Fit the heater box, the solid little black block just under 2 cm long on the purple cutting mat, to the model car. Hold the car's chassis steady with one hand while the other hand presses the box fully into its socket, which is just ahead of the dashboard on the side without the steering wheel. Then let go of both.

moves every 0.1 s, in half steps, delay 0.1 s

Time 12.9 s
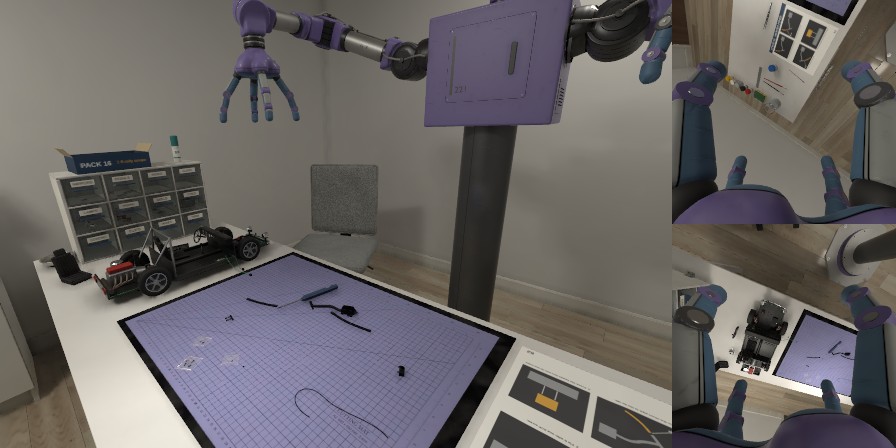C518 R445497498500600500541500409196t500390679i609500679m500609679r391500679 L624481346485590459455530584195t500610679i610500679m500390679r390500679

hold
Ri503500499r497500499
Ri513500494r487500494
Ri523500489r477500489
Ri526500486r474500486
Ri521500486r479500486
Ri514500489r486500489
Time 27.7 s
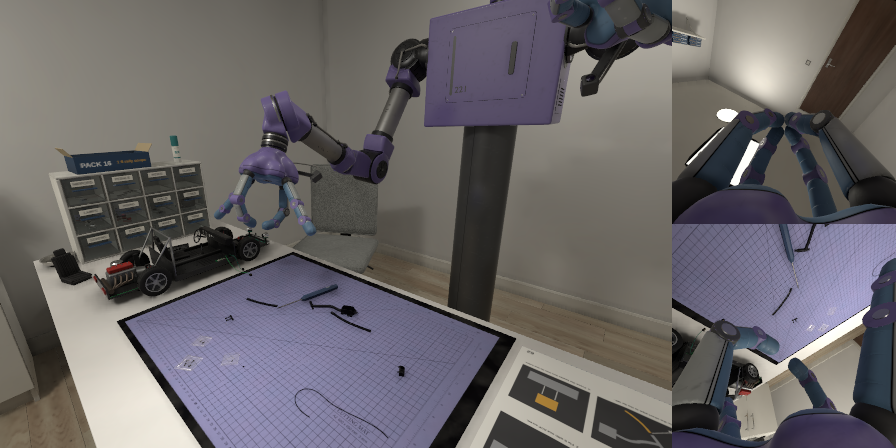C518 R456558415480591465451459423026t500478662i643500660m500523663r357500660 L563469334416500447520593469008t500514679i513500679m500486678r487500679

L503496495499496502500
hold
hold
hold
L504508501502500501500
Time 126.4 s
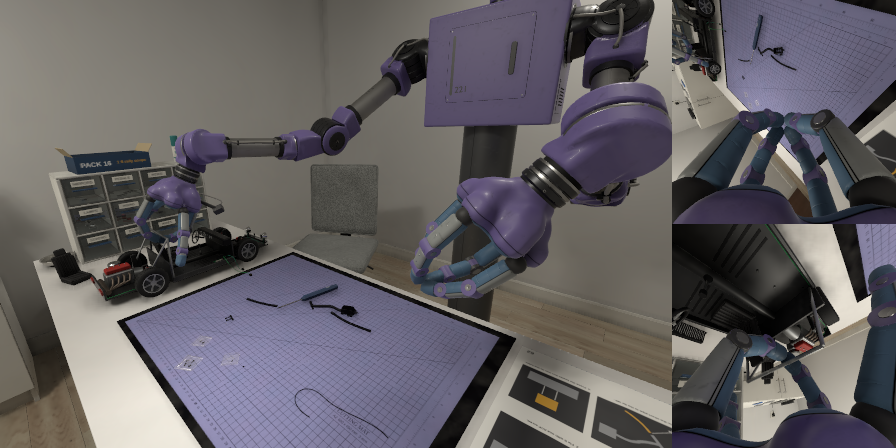C518 R382574440455587478446454430000t500492663i634500666m500508663r366500667 L534558352438574525575547545008t500514679i513500679m500486678r487500679

hold
hold
Rm500498498
Rr500500499
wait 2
R500498500t500501499
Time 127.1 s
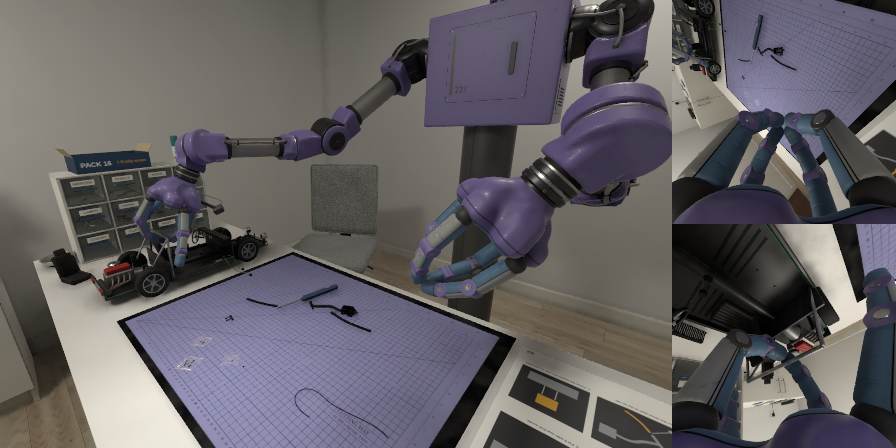C518 R382574440455587478446454430000t500492663i631500669m500509663r370500669 L534558352438574525575547545008t500514679i513500679m500486678r487500679

R502496501r499500500
R502494504
R504490505
R507486505
R509482504503498500500t500503497i501500499m500492494r499500500
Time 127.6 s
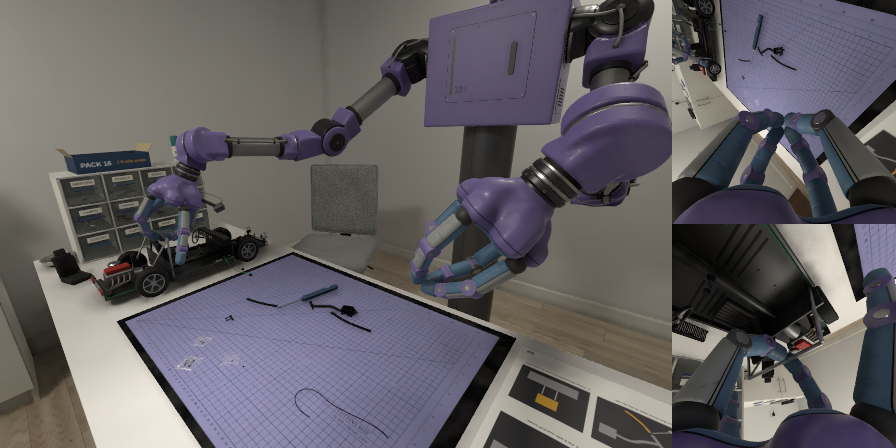C518 R382573440455587478446454430000t500492662i631500669m500511665r368500668 L534558352438574525575547545008t500514679i513500679m500486678r487500679

R515478503503494500500t500509493i499500500m500482485r501500500
R519476501503492500500t500514488i495500503m500474476r505500503
R524482497504490498500i493500504m501476479r506500504
R528482488504486498500t500515487i493500504r508500505
R532480479503482500500t500516486i492500504r508500505
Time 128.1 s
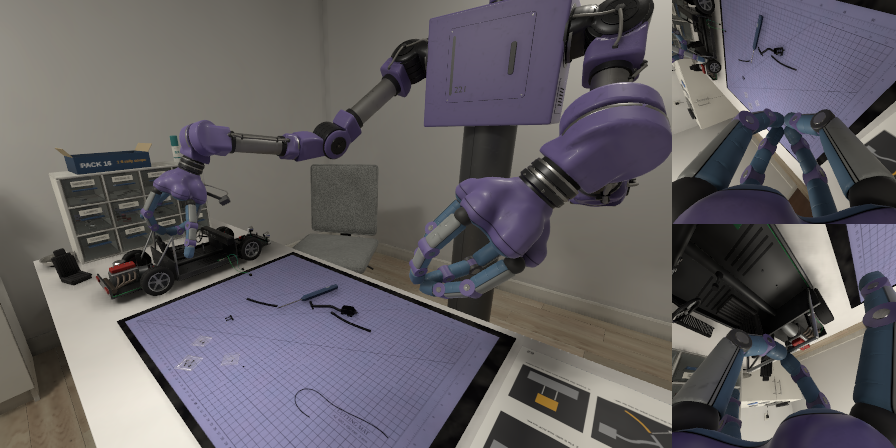C518 R387569442458588478450458425000t500492664i626500671m498508664r372500671 L533558352438574525576547545008t500514679i513500679m500486678r487500679

R536480477502478501500i493500504r506500503
R538480478502476501500i494500503r504500502
R538472478504476501500t500517484i495500503m503479479r503500501
R537472482504476501500t500516485m502478478r503500501
R543478481502476501500
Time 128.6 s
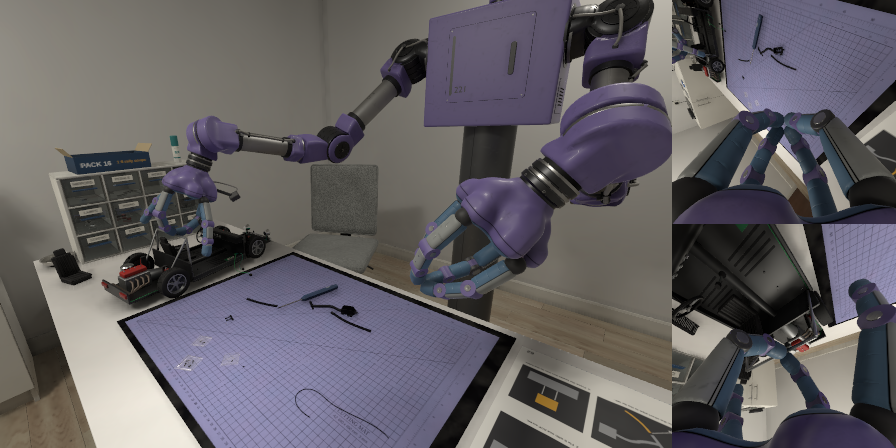C518 R396568437463589474466461414000t500491665i617500676m498508665r381500676 L533558352438574525576547545008t500514679i513500679m500486678r487500679

R544484482502476501500r503500501
R547488482503474500500
R549494486503474500500t500514488i501500499m505481482r501500500
R551498487501474498500t500512490i503500498m508485486r497500499
R551502490502474497500t500509493i506500497m509489490r493500497
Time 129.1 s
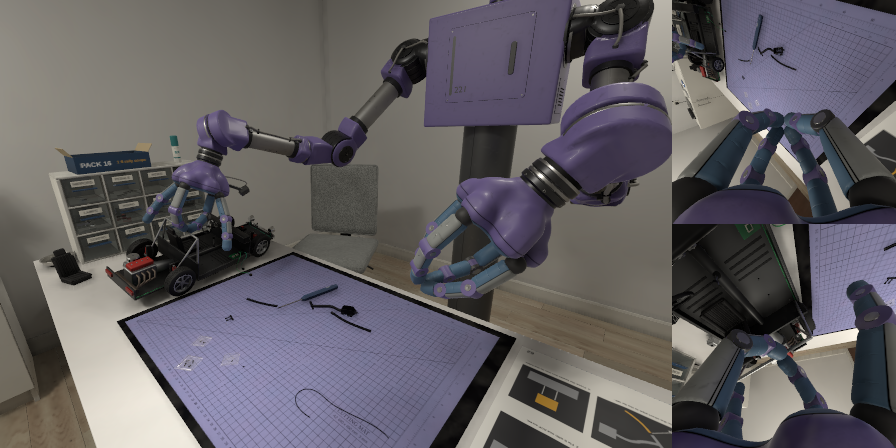C518 R406565434468590469487463408000t500492664i616500677m493506664r384500677 L534558352438574525575547545008t500514679i513500679m500486678r487500679

R551502490504476498500t499506495i509500495m510493494r490500495
R552504493503476500500t499505496i512500494m510495496r489500494
R548502498503474500500t500507494i511500494m503496497r489500494
R541516505504474498500t500505496i510500494m502496497r490500494
R538514505503476500500t500506495m502495496
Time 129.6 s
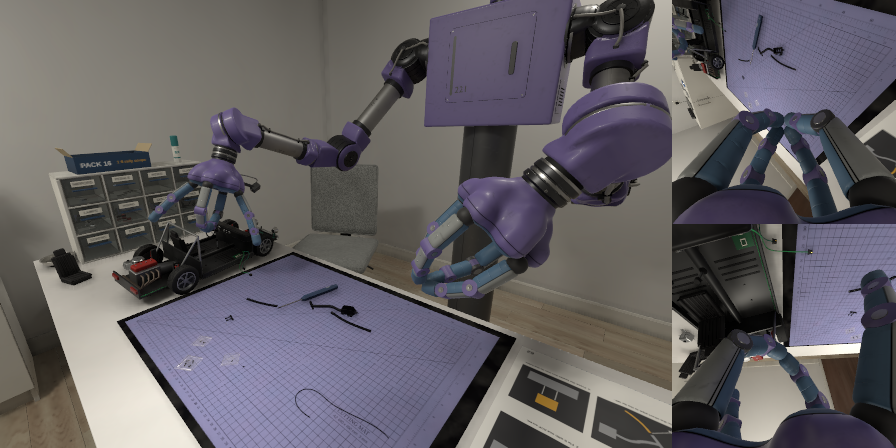C518 R419565432476590465509466406000t500492665i630500669m498506662r369500669 L534558352438574525575548545008t500514679i513500679m500486678r487500679

R541508507504476501500t500507494i503500498m502493495r498500498 L501500498
R540502509504476501500t500508494i500500499m502492495
R539502511503476500500t500508493i498500501m502491494r502500501 L500500500
R538502512502476501500t500507494i492500505m502493495r508500505
R540502513503476502500t500503497m502499499r508500505
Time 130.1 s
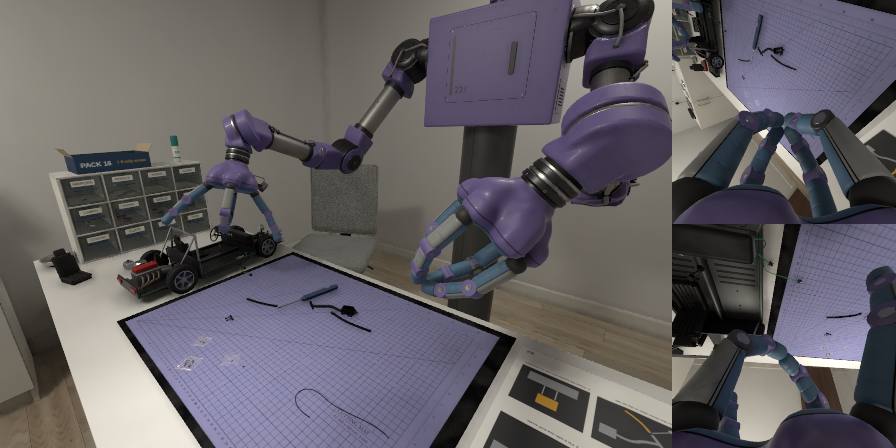C518 R430567434482591463530469410000t500492665i633500667m498506662r367500667 L534558352438574525575548545008t500514679i513500679m500486678r487500679

R539500511504476501500i497500502r504500502
R537500509504478501500t500502497i502500499r498500499
R539502508503478502500m502498498r496500498
R539502501502482501500i503500498
R535500493502484501500m502499499r499500499
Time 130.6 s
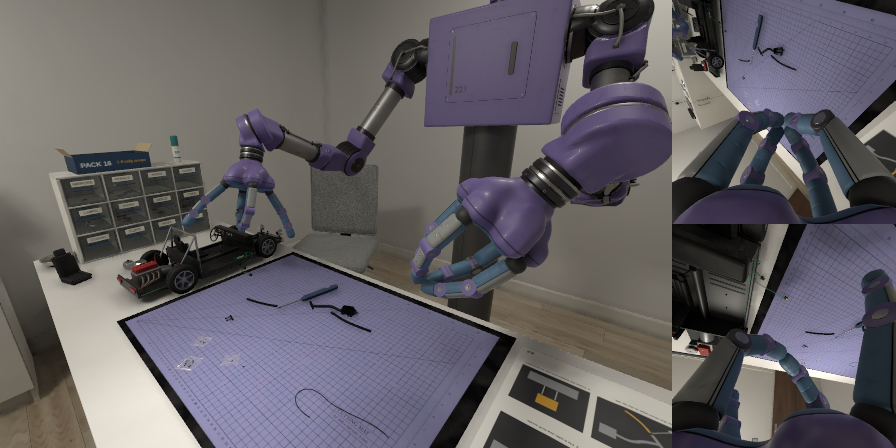C518 R441567437488592463549473417000t500491664i630500670m498507662r369500669 L534558352438574525575548545008t500514679i513500679m500486678r487500679

R532500486503488502500m502499499
R530500482503490502500
R527500475503494502500
R526500470502498504500m502499499
R524500466502500504500t500502497
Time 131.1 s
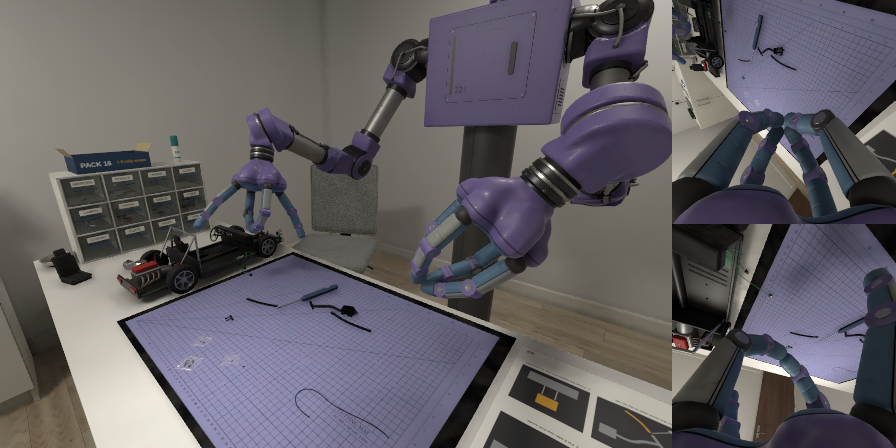C518 R449567432489593464557476421000t500491664i631500668m498507661r369500669 L534558352438574525576547545008t500514679i513500679m500486678r487500679

R523500467502500504500
R519500469
R517500473503502502500t500502498
R512500479503502502500
R512500484502500504500
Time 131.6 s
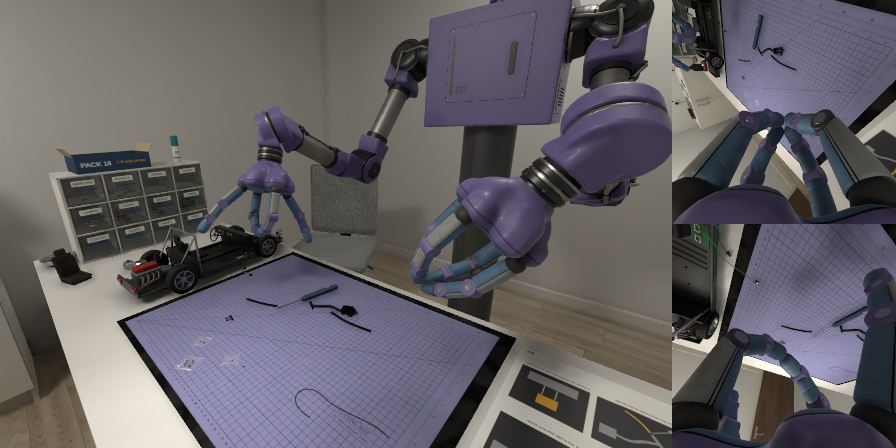C518 R454567424486593466557480421000t500491663i631500668m498507661r369500669 L534558352438574525576547545008t500514679i513500679m500486678r487500679

R507498490500500503500m502500500
R505500493
R502500497
R501500498
hold
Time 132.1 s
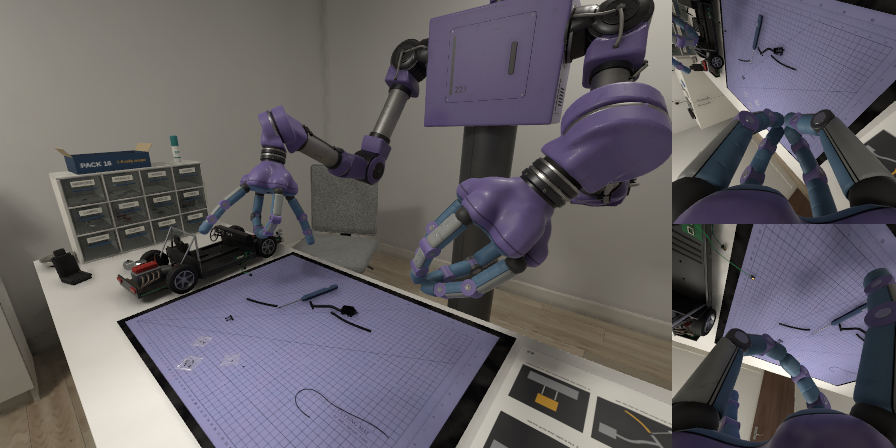C518 R456567422484593466557481420000t500491663i631500668m498507661r369500669 L534558352438574525575548545008t500514679i513500679m500486678r487500679

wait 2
Rt500497502i499500501m501504503r501500501
Rt500478513i494500504m501524515r506500504
Rt500448521i486500507m501558523r513500507
Rt500418516i482500509m501586517r518500509
Rt500432505i484500507m501577504r516500507
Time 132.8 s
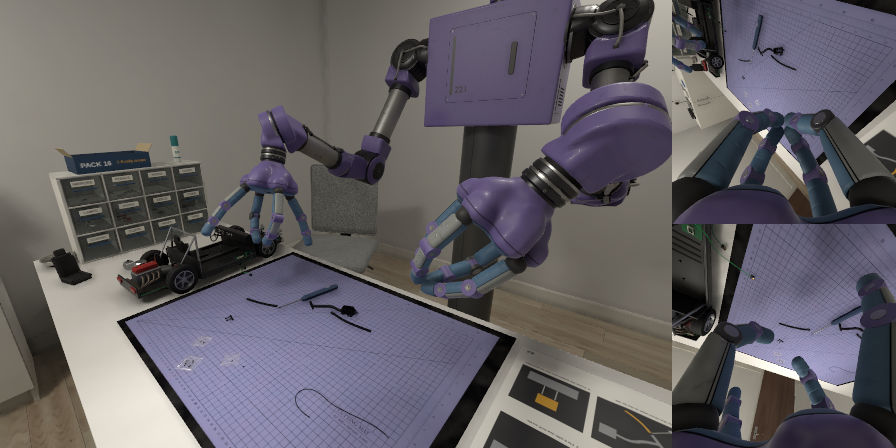C518 R456567422484593466557481420072t500454682i622500674m499545681r378500674 L534558352438574525575547545008t500514679i513500679m500486678r487500679

Rt500459497
Rt500477494m500522494
Ri499500500
Rt500492497
R499498502500502500500t500513499i488500500m500489499r512500500
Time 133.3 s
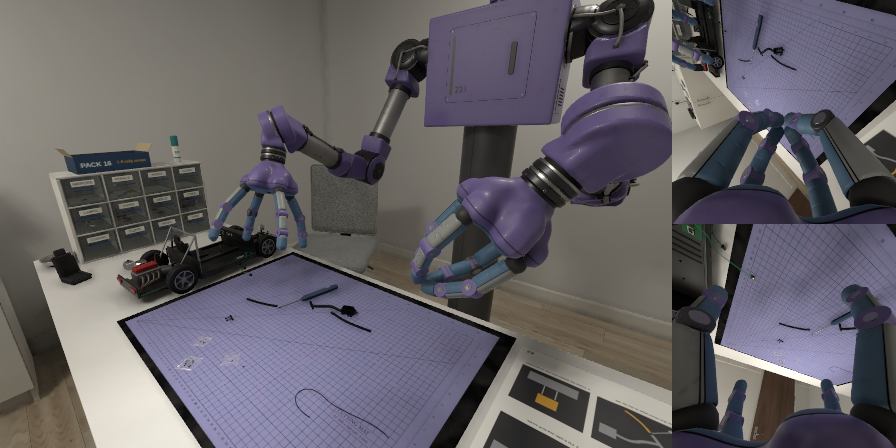C518 R456567422484593466557481420196t500390680i610500679m500610680r390500679 L534558352438574525575547545008t500514679i513500679m500486678r487500679

R498496503500504500500t500513500
R493490507498510499500t500511499i489500500m500490499r510500499
R489484509498516496500t500506499i490500499m500490499r510500499
R485478514496522495500t500505500i489500500m500489500r511500500
R481472521495526494500t500505500i489500500m500489500r512500500
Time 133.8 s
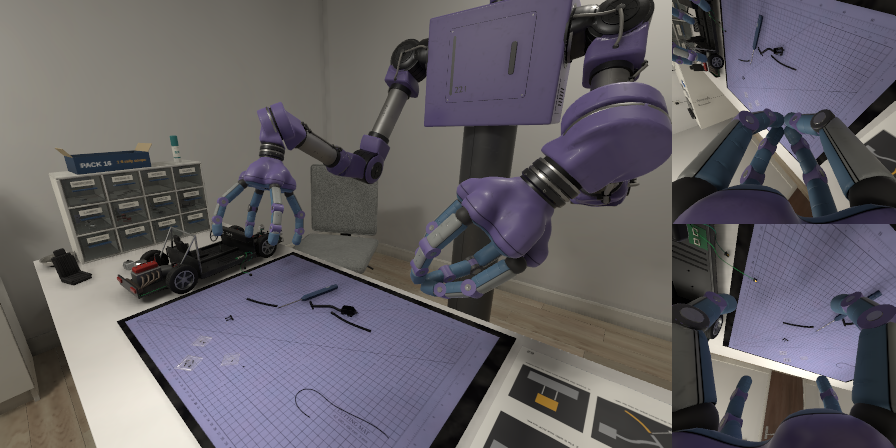C518 R454564423483593467549479416169t500406679i592500679m500593679r407500679 L534558352438574525575548545008t500514679i513500679m500486678r487500679

R478468524495530494500t500506500i488500500m500488500r512500500
R477466523496534492500t500507500i488500500m500488500r512500500
R477468523494534491500t500508500i488500500m500488500r512500500
R474470523494534491500t500509500i488500500m500488500r512500500
R472476522496534492500t500509500i488500500m500488500r512500500
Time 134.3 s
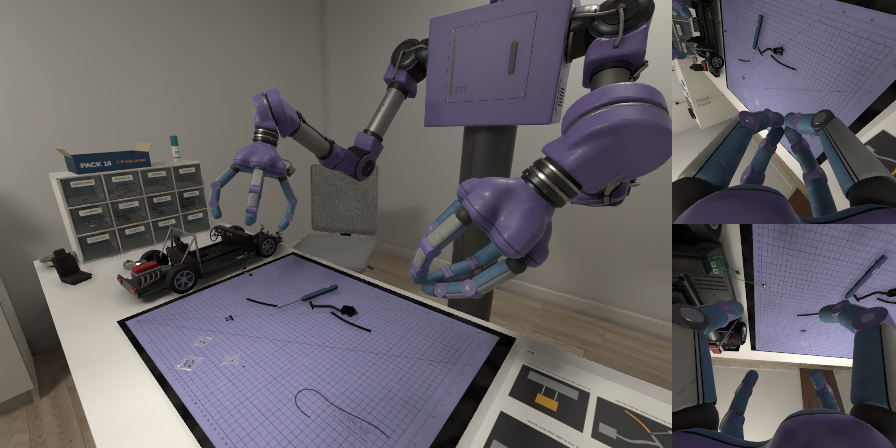C518 R447556430479592467521471406140t500416679i575500679m500576679r425500679 L534558352438574525575548545008t500514679i513500679m500486678r487500679

R472482519495534494500t500509500i488500500m500488500r512500500
R470490518493534493500t500509500i488500500m500488500r512500500
R468494517493534493500t500510500i488500500m500488500r512500500
R468496514494534491500t500511500i488500500m500488500r512500500
R470496515496534492500t500512500i488500500m500488500r512500500
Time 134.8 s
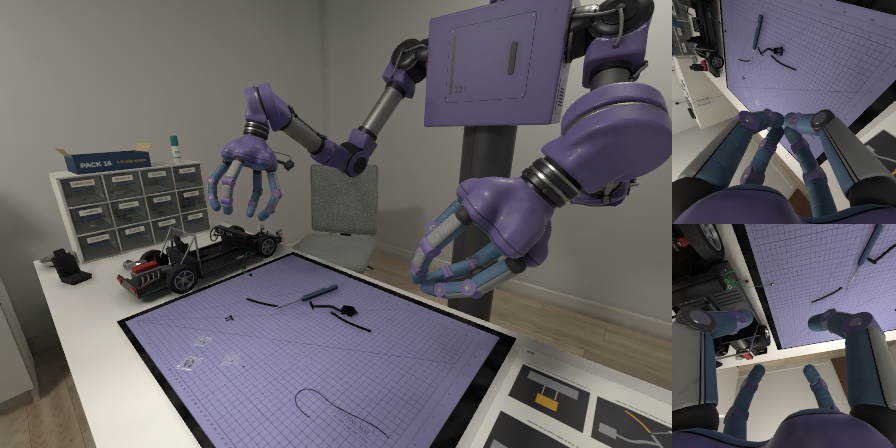C518 R439552435476592469487466407107t500431679i557500679m500558679r443500679 L534558352438574525575548545008t500514679i513500679m500486678r487500679

R468498517495534494500t500512500i488500500m500488500r512500500
R470498515495532494500t500512500i487500500m500488500r512500500
R472496512495528494500t500512500i487500500m500487500r512500500
R477498511496524495500t500513500i487500500m500487500r512500500
R484498508497518498500t500513500i487500500m500487500r512500500
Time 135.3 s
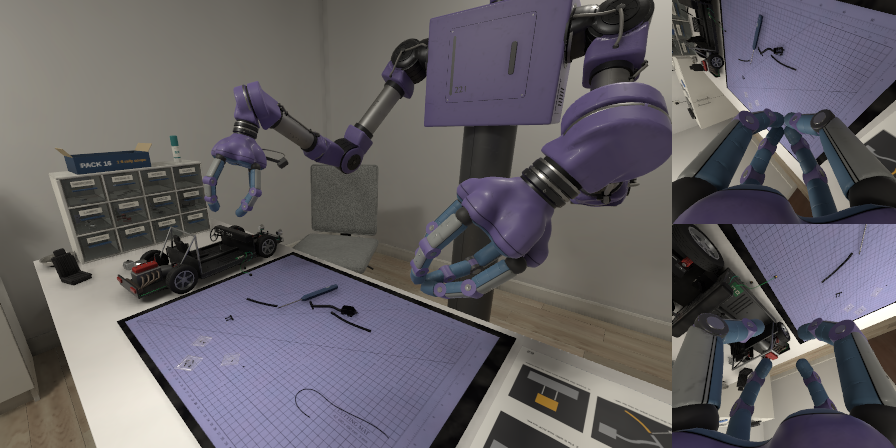C518 R431551439474592472459463417069t500451679i538500679m500539679r461500679 L534558352438574525575548545008t500514679i513500679m500486678r487500679

R489500505498512499500t500513500i487500500m500487500r513500500
R493500503498506499500t500513500i494500500m500494500r506500500
Rt500513499i495500499m500493499r506500499
Rt500507500i497500499m500497499r502500499
Rt500504497i489500495m500488495r512500495
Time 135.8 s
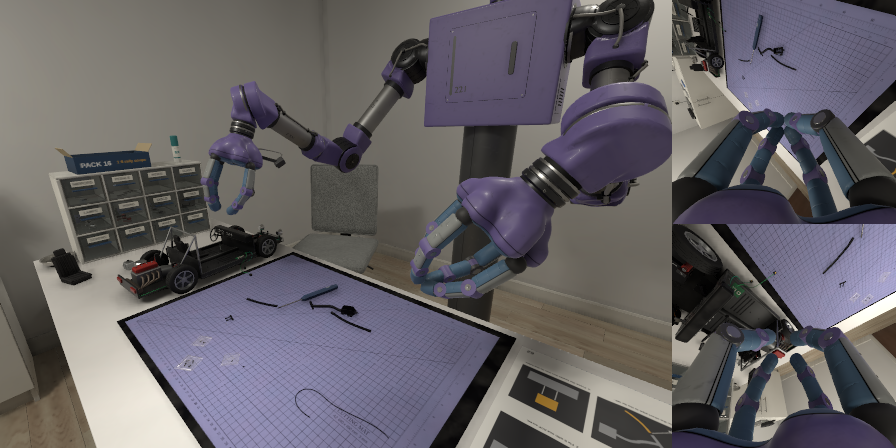C518 R429551440473592473452463421034t500472679i525500679m500525679r474500679 L534558352438574525575548545008t500514679i513500679m500486678r487500679

Rt500504500i499500500m500499500r502500500
Rt500505498i494500497m500494497r506500497
Rt500510496i488500494m500488494r511500494
R500500500500502500500t500499500i501500500m500501500r499500500
R497500500500504500500t500502500i497500499m500497499r503500499
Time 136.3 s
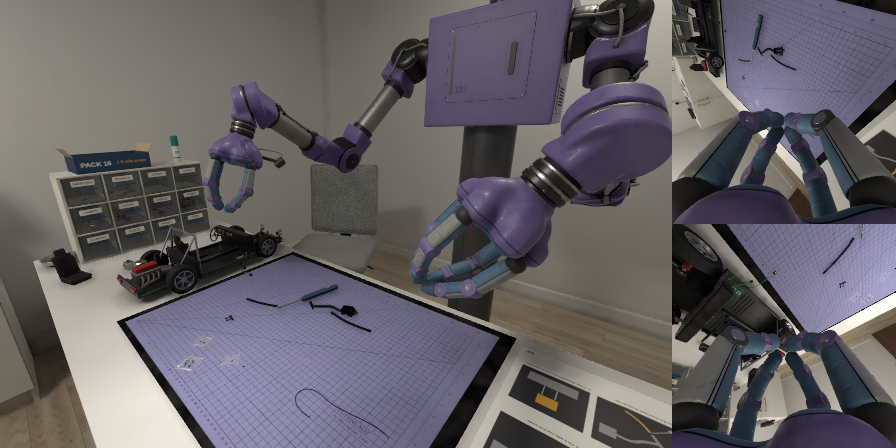C518 R429551440473592473452463421014t500481675i513500674m500514674r486500674 L534558352438574525575547545008t500514679i513500679m500486678r487500679

R489502502500510497500t500496503i510500505m500510505r491500505
R483504503498516496500t500499500i501500501m500501501r499500501
R478504504496522495500t500498502i507500503m500507503r494500503
R472504505495528494500
R468506504495532494500
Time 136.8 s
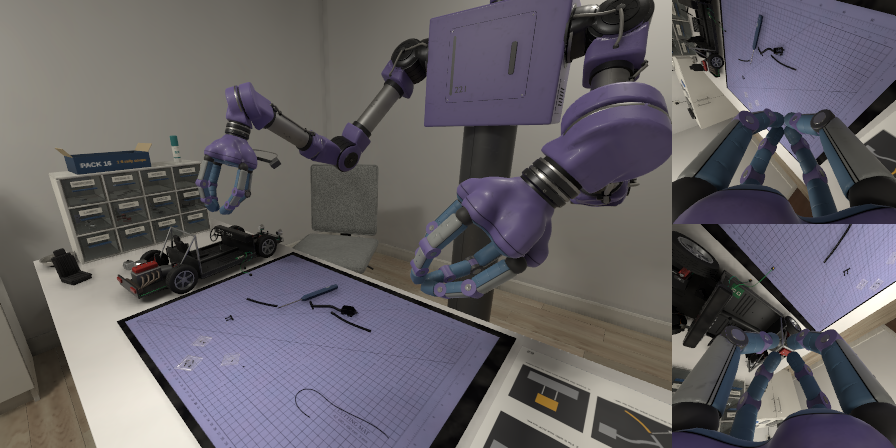C518 R425552440472593475440463429025t500477678i520500678m500521678r479500677 L534558352438574525575548545008t500514679i513500679m500486678r487500679

R466506503495532494500r498500501
R465506505493534493500
R464508506493534493500
R465506505495534494500
R467506506495534494500
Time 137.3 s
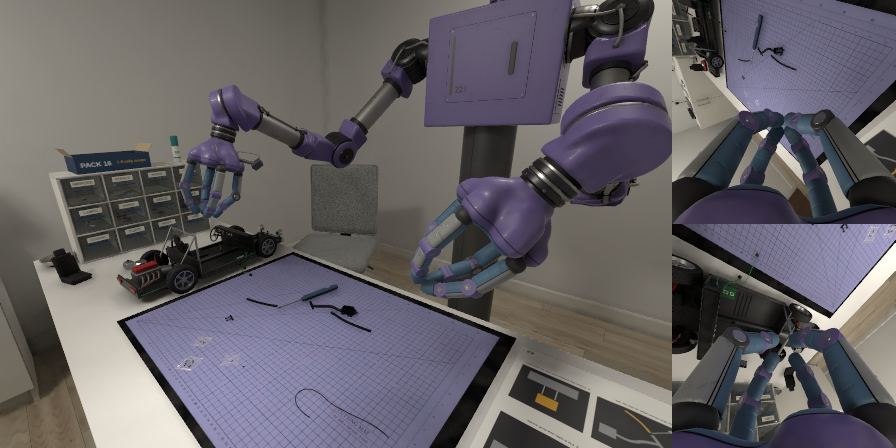C518 R415554442472594479419465454027t500477679i523500679m500523679r477500679 L534558352438574525575548545008t500514679i513500679m500486678r487500679

R467508506495534494500
R465512507495532494500
R467512508495528494500
R469514512496524495500
R472516512497520498500
